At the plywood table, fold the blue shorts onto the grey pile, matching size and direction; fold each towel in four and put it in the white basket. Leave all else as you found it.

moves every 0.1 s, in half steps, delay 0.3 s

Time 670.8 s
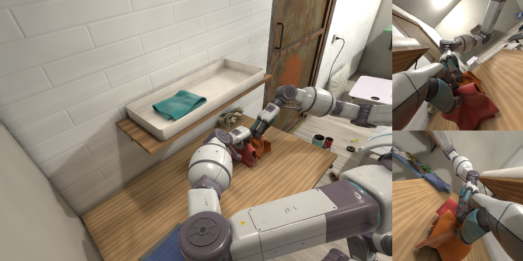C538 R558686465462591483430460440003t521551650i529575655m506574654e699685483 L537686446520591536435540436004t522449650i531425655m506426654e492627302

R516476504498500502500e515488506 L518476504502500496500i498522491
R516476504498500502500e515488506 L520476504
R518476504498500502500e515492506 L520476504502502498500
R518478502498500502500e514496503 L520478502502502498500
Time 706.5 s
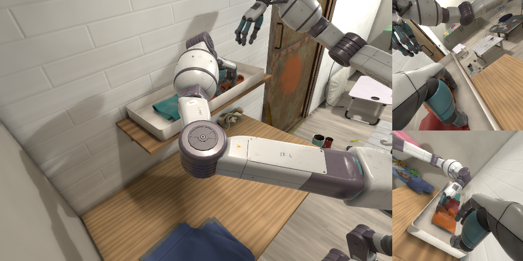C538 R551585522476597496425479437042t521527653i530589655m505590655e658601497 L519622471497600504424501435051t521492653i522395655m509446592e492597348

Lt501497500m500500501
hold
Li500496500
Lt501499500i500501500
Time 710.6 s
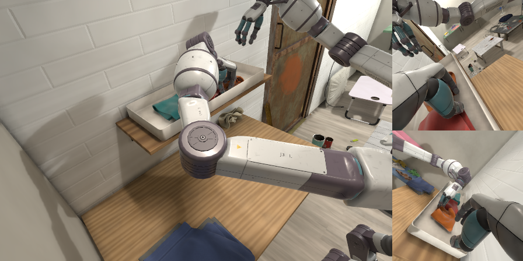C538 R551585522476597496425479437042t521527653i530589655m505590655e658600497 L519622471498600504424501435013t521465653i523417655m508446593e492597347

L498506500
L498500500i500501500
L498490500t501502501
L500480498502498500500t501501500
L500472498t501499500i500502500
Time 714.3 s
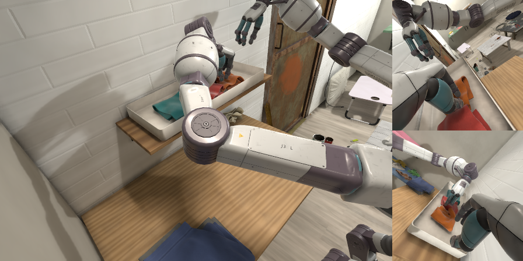C538 R551585522476597496425479437042t521527653i530589655m505590655e658601497 L518610479497600507428502431000t522456654i524429656m509446593e494592354

L504522500
L504516500t500502500i500497500m499500500
Lt499504500i499495500
L500502500
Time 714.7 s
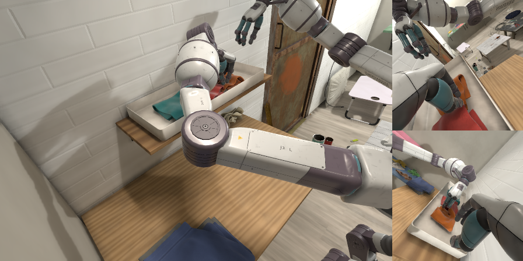C538 R551585522476597496425479437042t521527653i530589655m505590655e658601497 L519616479496600506428502431000t522455654i524430655m509446593e494594354

Lt500503500
hold
hold
Lt500502500i500498500
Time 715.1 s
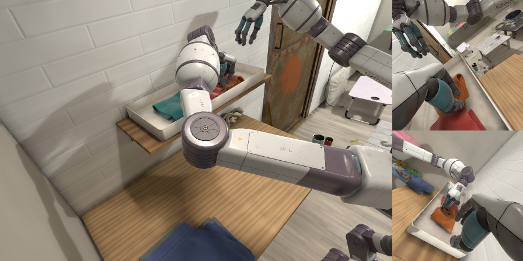C538 R551585522476597496425479437042t521527653i530589655m505590655e658601497 L519617479496600507428502431002t521458654i524426655m508446593e494594353

Lt500505500i499495500
hold
hold
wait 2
Lt501502500i500498500
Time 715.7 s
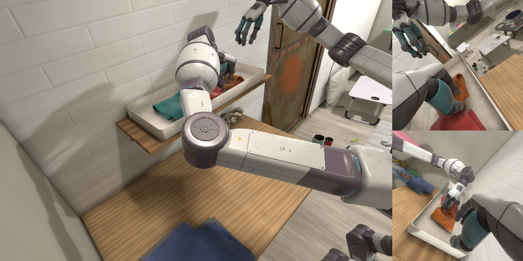C538 R551585522476597496425479437042t521527653i530589655m505590655e658601497 L519617479496600507428502431008t521462654i523422655m508446593e494594353

Lt500505500i499495500
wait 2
L498500498
hold
Lt501501500i500498500
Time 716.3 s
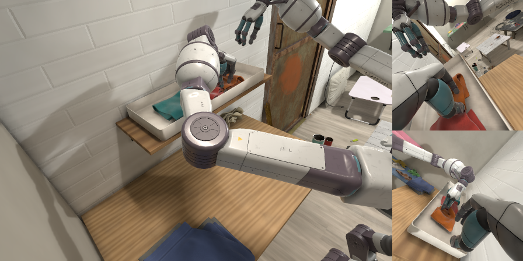C538 R551585522476597496425479437042t521527653i530589655m505590655e658601497 L519617479496600507428502431016t521467654i523417655m508446593e494594353

Lt500505500i499495500
hold
hold
Lt500501500
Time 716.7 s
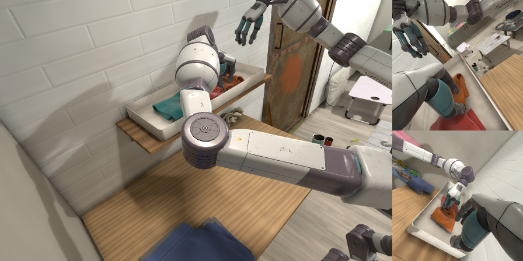C538 R551585522476597496425479437042t521527653i530589655m505590655e658601497 L519617479496600507428502431017t521468654i523416655m508446593e494594353

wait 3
Lt501502500i500498500
Lt500505500i499495500
Lt500505500
hold
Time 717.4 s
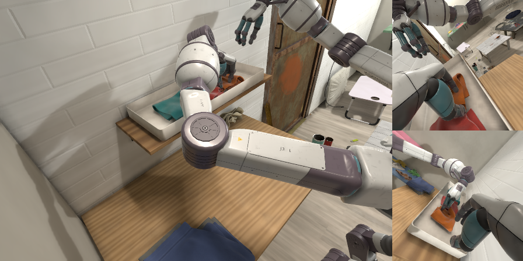C538 R551585522476597496425479437042t521527653i530589655m505590655e658601497 L519617479496600507428502431024t521473654i522411655m508446593e494594353

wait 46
Lt501502500i500499500
Lt501505500i500495500
Lt500505500
hold
hold
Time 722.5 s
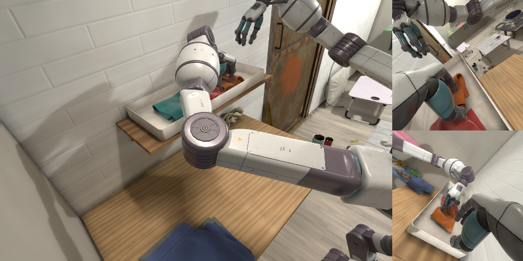C538 R551585522476597496425479437042t521527653i530589655m505590655e658601497 L519617479496600507428502431031t521478653i521407655m508446593e494594353

hold
Lt500502500i500498500
Lt500505500i500495500
L498500500
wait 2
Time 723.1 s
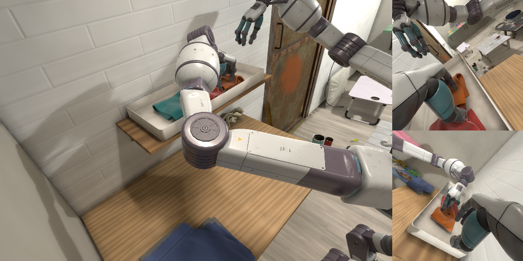C538 R551585522476597496425479437042t521527653i530589655m505590655e658601497 L519617479496600507428502431039t521483654i522401655m508446593e494594353

hold
Lt500504500i500497500
Lt500505500i500495500
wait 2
L500500498t500504500i500497500
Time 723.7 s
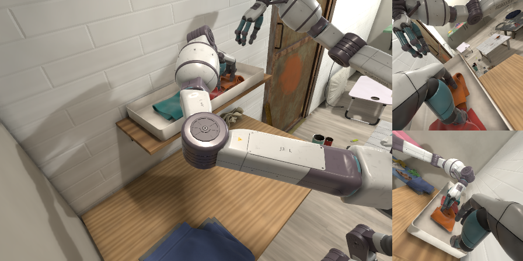C538 R551585522476597496425479437042t521527653i530589655m505590655e658601497 L519617479496600507428502431047t521488654i521396655m508446593e493594353

Lt500505500i500495500
hold
hold
Lt500504500i500496500
Lt500506500i500495500
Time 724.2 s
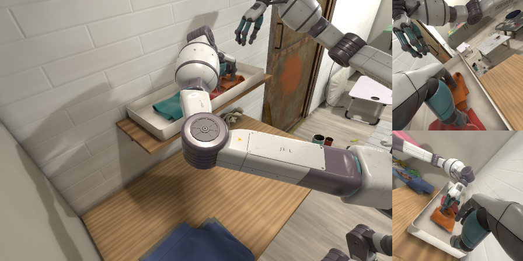C538 R551585522476597496425479437042t521527653i530589655m505590655e658601497 L519617479496600507428502431055t521493654i521391655m508446593e493594353

hold
hold
Lt500504500i500496500
L498500500t500505500i500495500
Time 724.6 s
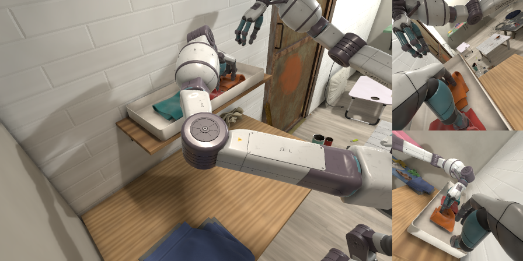C538 R551585522476597496425479437042t521527653i530589655m505590655e658601497 L519617479496600507428502431064t521499654i521385655m508446593e493594353

hold
hold
Lt500504499i500496499
Lt500506499i500495499
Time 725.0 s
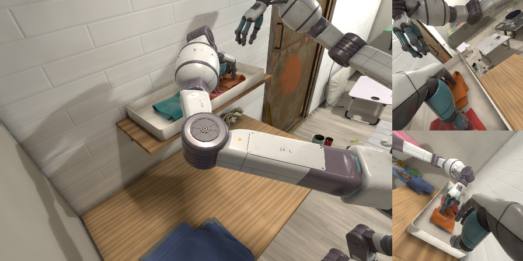C538 R551585522476597496425479437042t521527653i530589655m505590655e658601497 L519617479496600507428502431072t521505654i521379655m508446593e493594353

Lt501506499
Lt500502500
hold
Lt500499500
hold
